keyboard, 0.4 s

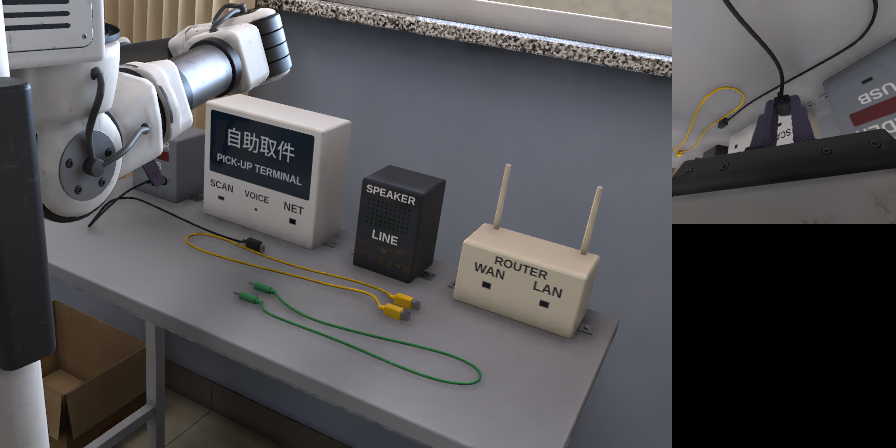R -283 443 1187, 36 91 22, -51 -1 86, 17. Camera 531, 4 39 92, 100 -10 0

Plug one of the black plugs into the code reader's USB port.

> a43 f10 w37 q17 x8
